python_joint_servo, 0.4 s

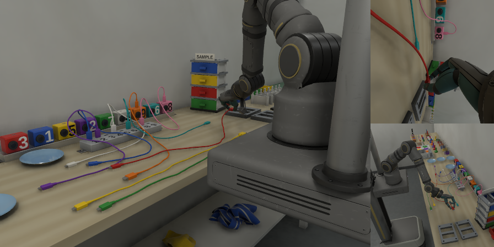R joints 30 45 -16 108 -21 -37 -30, 471 -373 58, 18 -69 -70, 98 12 13, 4, tips 13 27 105, 13 52 105, 5 36 60. Torso joints 535. Base. Camera -169 653 326, 62 -74 -26, -76 -65 0
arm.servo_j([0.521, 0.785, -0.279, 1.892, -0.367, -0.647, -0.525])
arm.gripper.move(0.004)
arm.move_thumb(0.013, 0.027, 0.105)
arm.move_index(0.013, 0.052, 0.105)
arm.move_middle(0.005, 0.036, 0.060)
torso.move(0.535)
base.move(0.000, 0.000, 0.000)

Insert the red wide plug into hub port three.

arm.servo_j([0.294, 0.468, -0.188, 2.196, 0.214, -0.658, -0.434])
arm.gripper.move(0.000)
arm.move_thumb(0.013, 0.035, 0.102)
arm.move_index(0.014, 0.043, 0.103)
arm.move_middle(0.005, 0.036, 0.056)
